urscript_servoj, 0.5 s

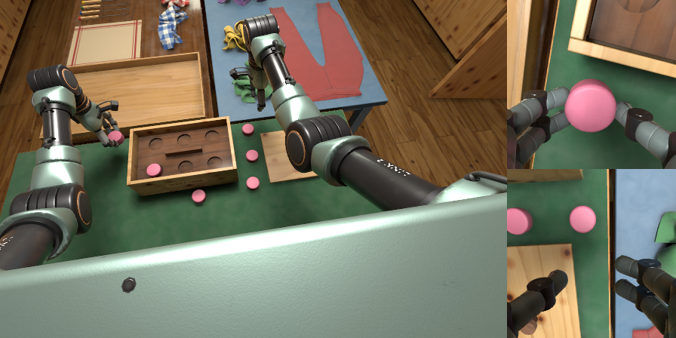R joints 47 -14 49 -9 -96 9, 633 -104 158, 0 0 -100, 100 1 0, 41, tips 0 -30 145, 12 29 147, -12 28 146. L joints 35 17 62 16 -97 4, 587 374 121, 1 -4 -100, -98 -20 0, 36, tips 0 27 145, 12 -26 146, -12 -25 146. Torso joints 807. Base. Camera 115 -8 769, 41 -6 -91, -15 -99 0
servoj([0.8140, -0.2427, 0.8556, -0.1648, -1.6798, 0.1500]) # right
rq_move(172) # right
set_thumb([0.000, -0.030, 0.145]) # right
set_index([0.012, 0.029, 0.147]) # right
set_middle([-0.012, 0.028, 0.146]) # right
servoj([0.6037, 0.2956, 1.0836, 0.2848, -1.6968, 0.0699]) # left
rq_move(182) # left
set_thumb([0.000, 0.027, 0.145]) # left
set_index([0.012, -0.026, 0.146]) # left
set_middle([-0.012, -0.025, 0.146]) # left
set_torso([0.807])
set_base([0.000, 0.000, 0.0000])

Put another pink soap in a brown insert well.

servoj([0.5792, 0.2851, 1.2007, 0.2803, -1.7706, 0.4261]) # left
rq_move(211) # left
set_thumb([0.000, 0.021, 0.144]) # left
set_index([0.012, -0.022, 0.145]) # left
set_middle([-0.012, -0.021, 0.145]) # left
